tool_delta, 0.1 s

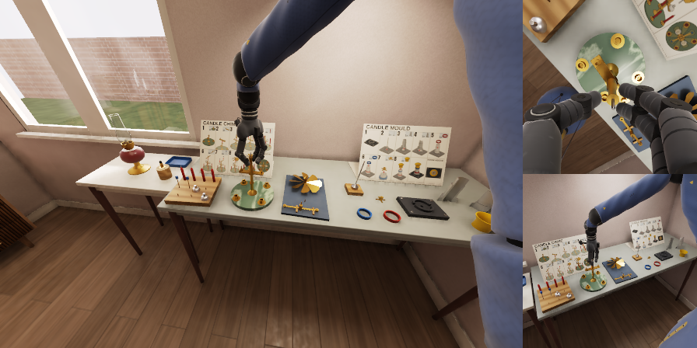R -42 367 635, 0 100 0, 75 -1 66, 21, tips 0 -23 176, 15 21 178, -15 20 178. Base. Head -7 34. Camera 1374, 0 57 82, 100 0 0

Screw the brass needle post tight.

R500502499501500457501t500500500i500500500m500500500 B500500500
